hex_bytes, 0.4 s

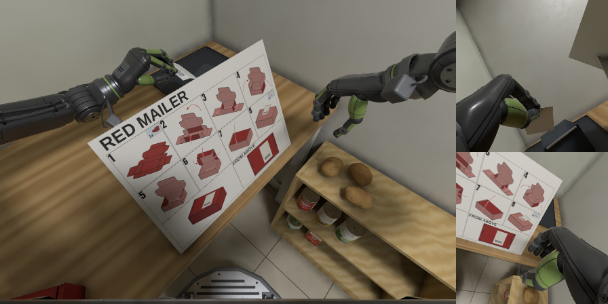R 215 348 326, -9 99 -5, -54 0 84, 39, tips 15 20 124, 21 74 125, 4 74 125, -12 75 121, -27 76 109. L -148 343 509, 68 46 56, -36 89 -29, 0, tips 15 -40 124, 21 -49 125, 4 -53 125, -12 -46 121, -28 -49 109. Base. Head 0 54. Camera 1326, 0 81 59, 100 0 0

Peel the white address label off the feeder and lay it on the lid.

800800800800800800996800800800800800800800800800800800800800800800800800800800800800FFF8008008008008008008008008008008008008008008007F280080A800800
